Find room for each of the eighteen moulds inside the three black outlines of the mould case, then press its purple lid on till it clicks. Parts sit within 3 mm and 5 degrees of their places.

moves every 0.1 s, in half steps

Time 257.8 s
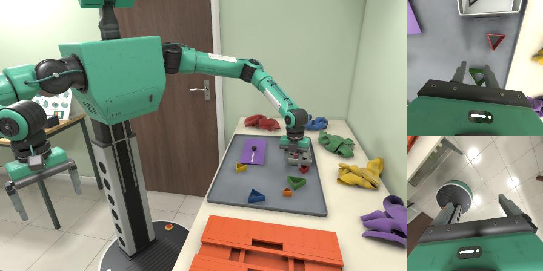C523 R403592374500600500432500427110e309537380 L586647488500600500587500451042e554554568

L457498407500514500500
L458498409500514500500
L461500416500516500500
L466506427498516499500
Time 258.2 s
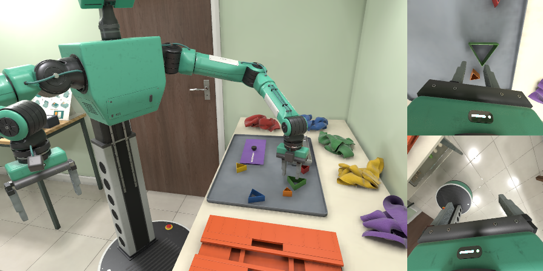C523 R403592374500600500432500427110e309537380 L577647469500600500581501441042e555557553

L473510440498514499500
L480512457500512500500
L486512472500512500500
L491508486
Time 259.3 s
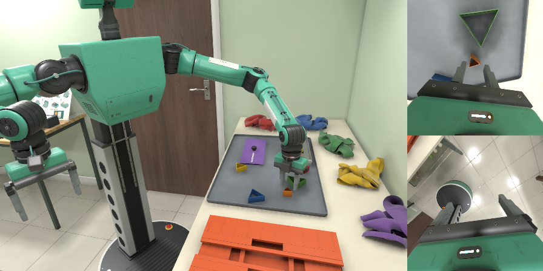C523 R403592374500600500432500427110e309537380 L572651457500600500574500433042e554560543

hold
hold
hold
L501518503500502500500e497504489
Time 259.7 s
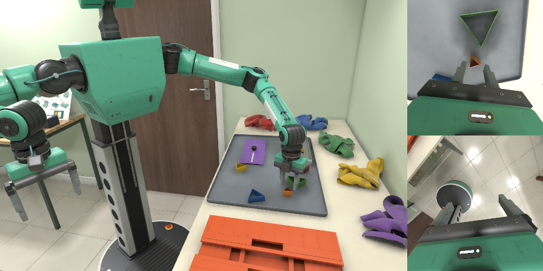C523 R403592374501600500432500427110e309537380 L573650458500600500574500433042e554560543

L501536503e495512484
L499534502
L499520502
L499506502
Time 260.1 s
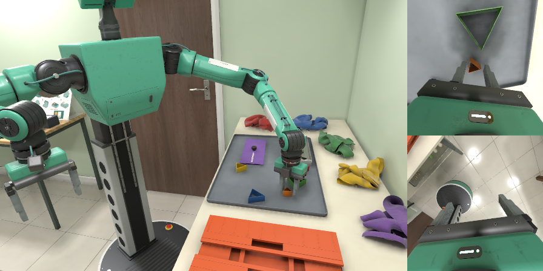C523 R403592374501600500432500427110e309537380 L573657458500600500574500433042e554562541

L498502504
hold
L499498502500500500484
hold
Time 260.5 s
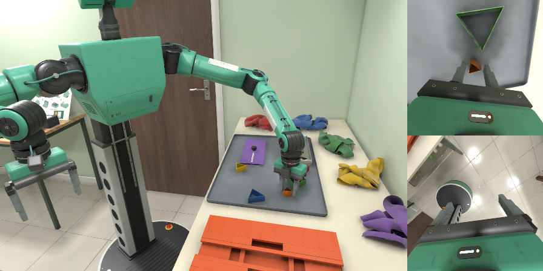C523 R403592374501600500432500427110e309537380 L573657458500600500574500433041e554562541

hold
hold
L499494502
L499468502500500500497
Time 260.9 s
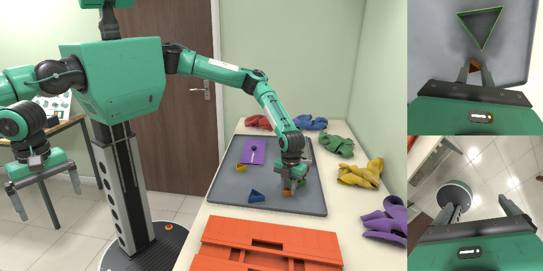C523 R403592374501600500432500427110e309537380 L572656458500600500574501433029e554562541

L501440507
L507432522498496499500
L516444543500490500500
L528468567500486500500
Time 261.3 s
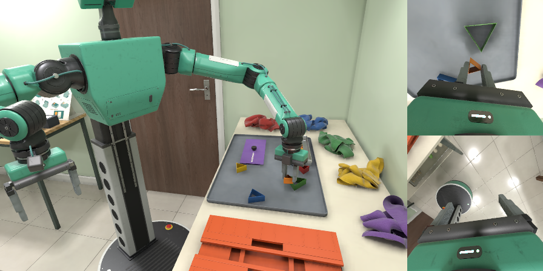C523 R403592374501600500432500427110e309537380 L575644463500600500577500436029e556557548

L538486586499486502500e501480569
L541498597499486502500e499484570
L543498598500484500500e495484568
L541500597500484500500
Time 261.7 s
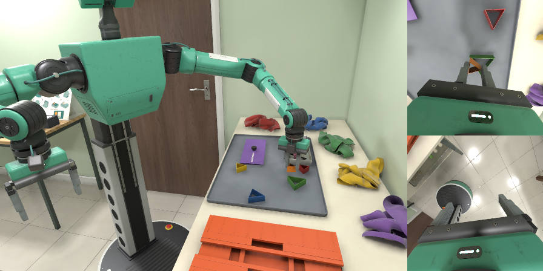C523 R403592374500600500432500427110e309536380 L584643483500600500583500445029e555553563

L541498597500484500500
L541500597500486500500
L543498598500486500500
L541498597500484500500
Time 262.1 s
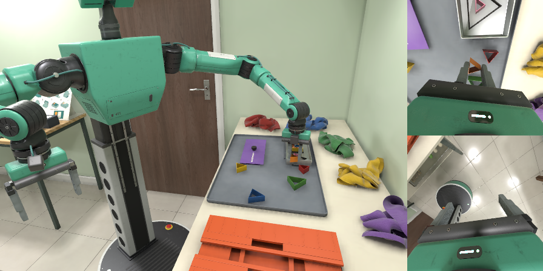C523 R403592374501600500432500427110e309536380 L593643503500600500589500454029e553550577

L541500597500484500500
L539502592500486500500
L534504584500486500500e488486535
L530508571501484498500
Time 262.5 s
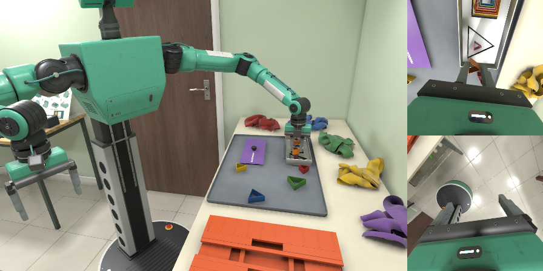C523 R403592374501600500432500427110e309537380 L601644522500600499593500464029e549548587

L522510555501484498500
L516512538502488501500
L510510524500492500500
L505506512500494500500
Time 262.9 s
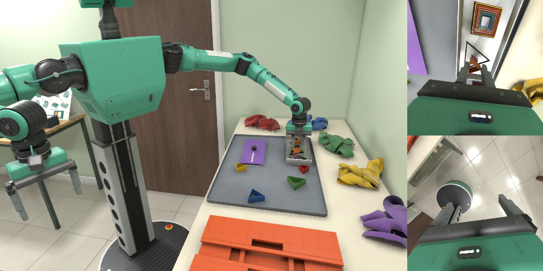C523 R403592374500600500432500427110e309537380 L604647529500600500596500472029e548548590

hold
hold
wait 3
L496498500
hold
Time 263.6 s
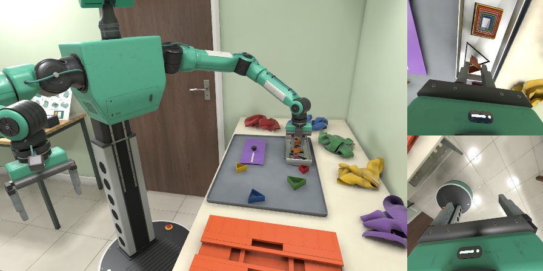C523 R403592374500600500432500427110e310537380 L604647529500600500596500473029e548548590

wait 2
L498500499
L498504499500502500500
L498508499
L498510499
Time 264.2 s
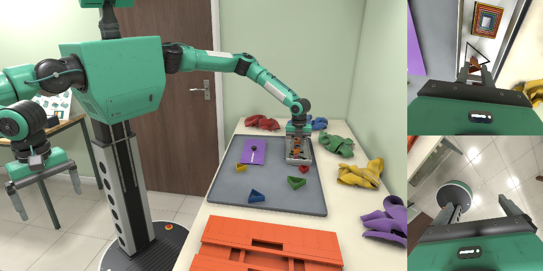C523 R403592374500600500432500427110e309537380 L604648529500600500596500472029e548548589

L498512499
L499514502
L499518502
L499522502
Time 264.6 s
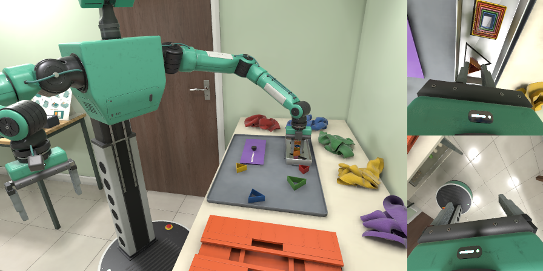C523 R403592374500600500432500427110e309537380 L604652529500600500596500472029e549550588

L497520501
L499516502
L500510500
L498504499
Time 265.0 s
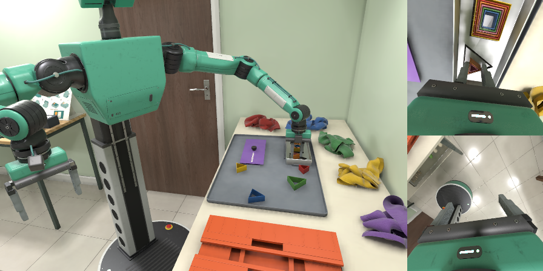C523 R403592374500600500432500427110e309537380 L604656529500600500596500472029e549552587

hold
hold
L499498502
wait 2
L499498502
L500498504500500500510
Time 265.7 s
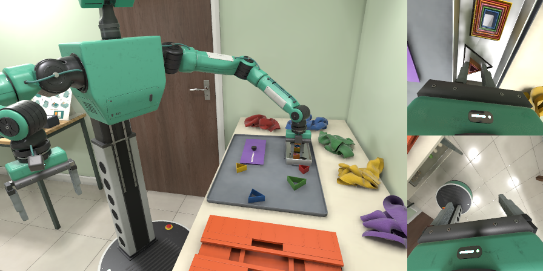C523 R403592374500600500432500427110e309537380 L604656529500600500596500472029e549552586

hold
hold
hold
L497494501
L497478501
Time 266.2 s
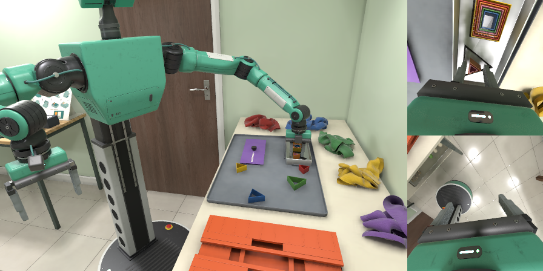C523 R403592374500600500432500427110e309537380 L604656529500600500596501472039e549552587

L499458497498498499500
L500454479498492499500
L499462461500484500512
L497480435500478500500e518502458
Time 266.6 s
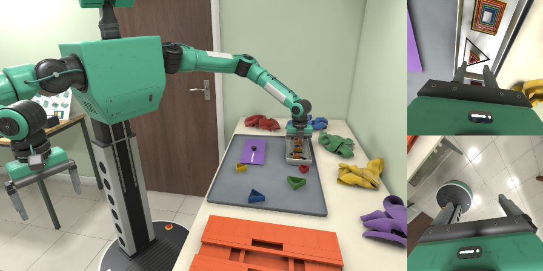C523 R403592374500600499432500427110e309537380 L604648525500600500597500478047e549550587

L500492420500476500500
L499500418500474500500
L498504424500472500500
L499508438500472500500
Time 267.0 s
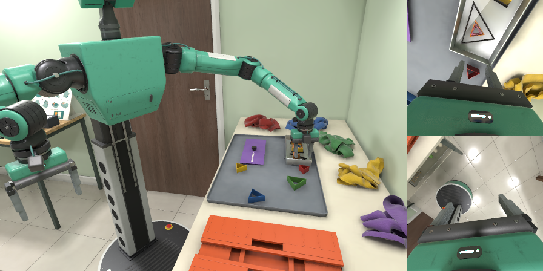C523 R403592374500600500432500427110e310537380 L604648508500600500600500496051e553552576

L499510452500474500500
L499510468500478500500
L498508478500482500500
L498504492
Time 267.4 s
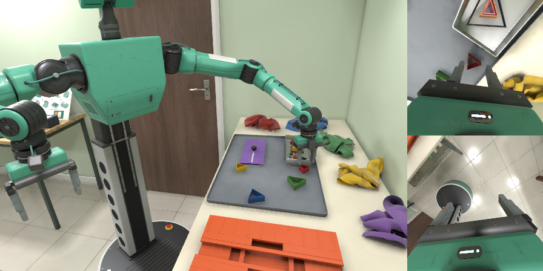C523 R403592374500600500432500427110e309537380 L604650500500600500599500513051e554555568

hold
hold
L499498502
L500502500
L498518499
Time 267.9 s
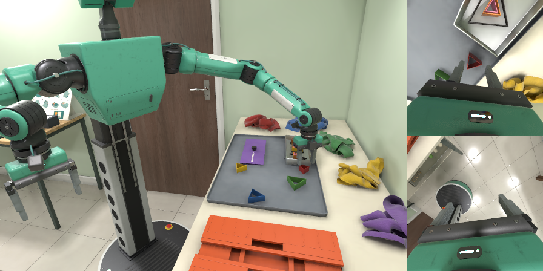C523 R403592374500600500432500427110e309537380 L604651500500600500599500514051e554555568

L497534501
L497532501
L499518502
L499506502
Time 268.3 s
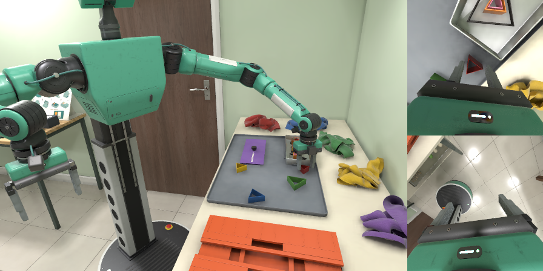C523 R403592374500600500432500427110e309537380 L604657500500600500599500514051e553558566

hold
hold
L497498501500498500484
hold
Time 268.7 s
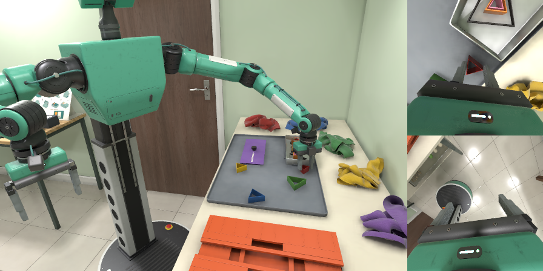C523 R403592374500600500432500427110e309537380 L604657500500600500599500515038e553559566

hold
hold
L499494502
L499468502500500500497e504480505
L498440504498502499500
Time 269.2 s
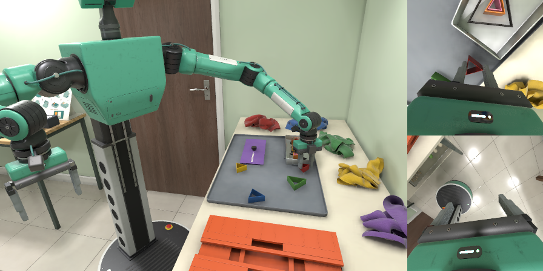C523 R403592374500600500432500427110e309537380 L604653500500600500599500515038e554557566

L498432517498508499500
L498444538500516500500
L499466561500522500500
L500486580502526501500
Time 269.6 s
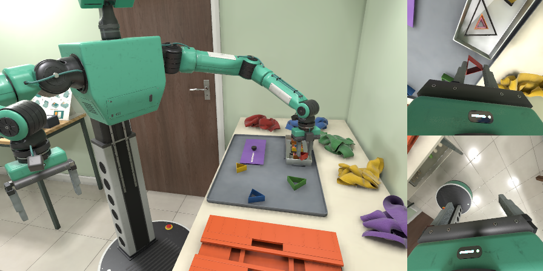C523 R403592374501600500432500427110e309536380 L604643509501600500600499502038e553551576

L499500586500526500500
L499504581499526502500
L499510570500526500500
L498512554500526500500
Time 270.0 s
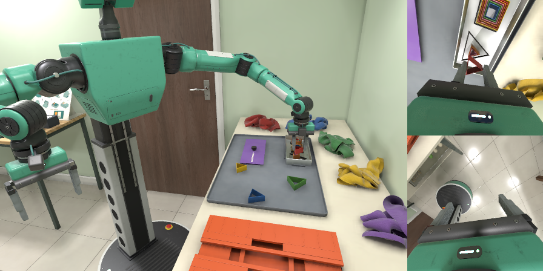C523 R403592374500600500432500427110e309537380 L604645525500600500599500483038e549548587

L497512535500522500500
L499508522500518500500
L499506511
hold
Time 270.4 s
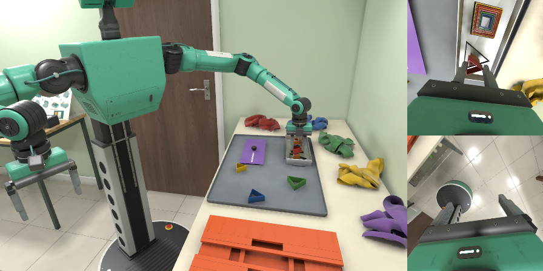C523 R403592374500600500432500427110e309537380 L604647529500600500596500473038e548548590

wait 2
L497500501500502500500
L498504499
L498508499
L499510502
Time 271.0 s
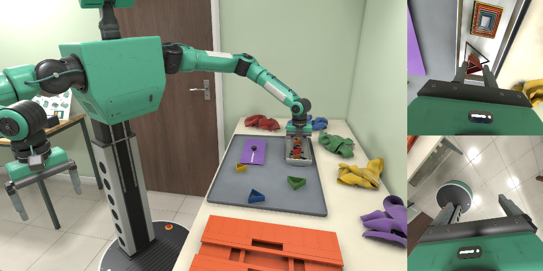C523 R403592374500600500432500427110e309537380 L604648529499600500596500472038e548549589

L499512502
L497514501e503504490
L498518499e505504487
L500520500
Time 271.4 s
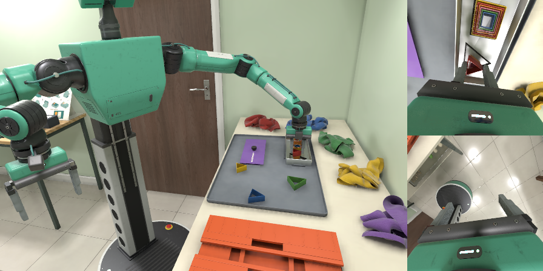C523 R403592374500600500432500427110e309537380 L604652529500600500596500472038e549550588

L499520502
L499516502
L497510501
L497504501
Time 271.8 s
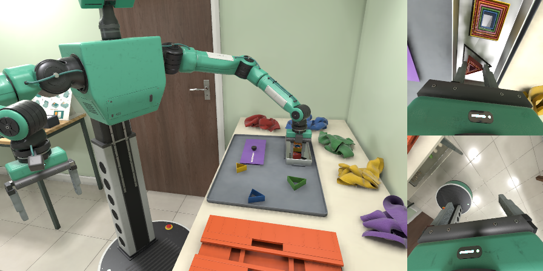C523 R403592374500600500432500427110e309537380 L604655529500600500596500472038e549552586

hold
hold
hold
L497498501500500500510
hold
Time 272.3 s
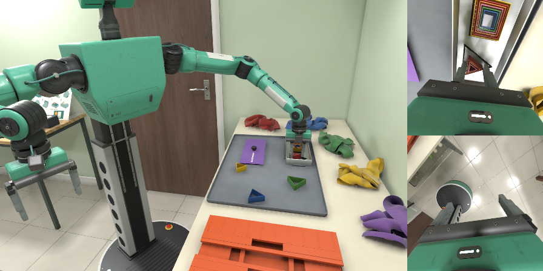C523 R403592374500600500432500427110e309537380 L604656529500600500596500472048e549552586

hold
hold
L499488502
L499468502
L484454496
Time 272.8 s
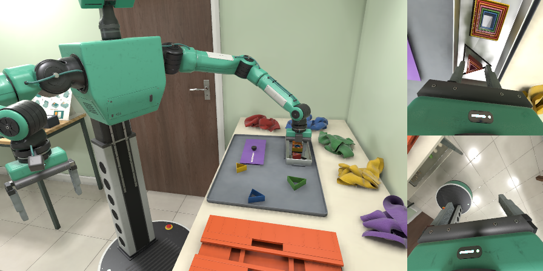C523 R403592374500600500432500427110e309537380 L604653529499600500596500472048e549551587

L457458491500498500500
L429470484500494500512
L405486478500492500500
L392496473500492500500
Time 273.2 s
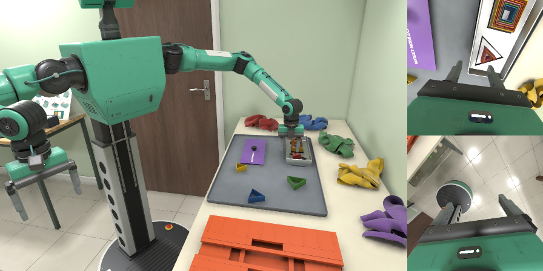C523 R403592374500600500432500427110e309537380 L591647525500600500597500476060e546547594

L390500473500492500500
L390500473500492500500e496496507
L391500475499492502500e498496504
L389498474499492502500
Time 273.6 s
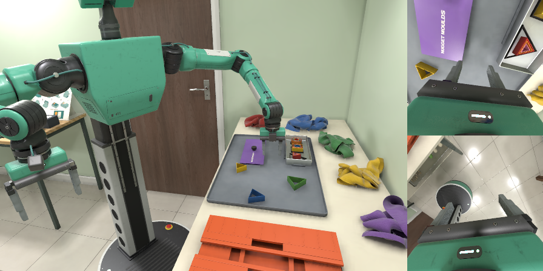C523 R403592374500600500432500427110e310537380 L569647519501600500598499481060e545545597

L389498474501494503500
L393500474501494503500
L400502475500492500500
L413506480500492500500
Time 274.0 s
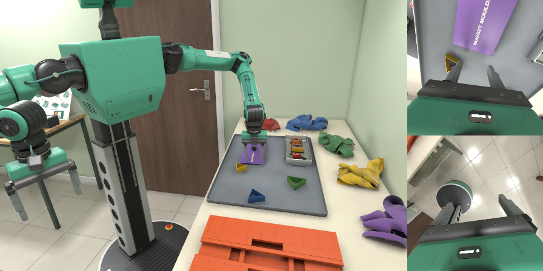C523 R403592374500600500432500427110e310537380 L547647514500600500599500487060e545548596

L429512484499492502500
L448514488499494502500
L464512494500494500500
L479508498500496500500
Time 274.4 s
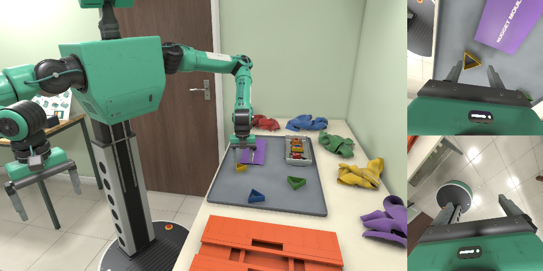C523 R403592374500600500432500427110e310537380 L535650511500600500600500492060e546552593

L489504499
hold
hold
hold
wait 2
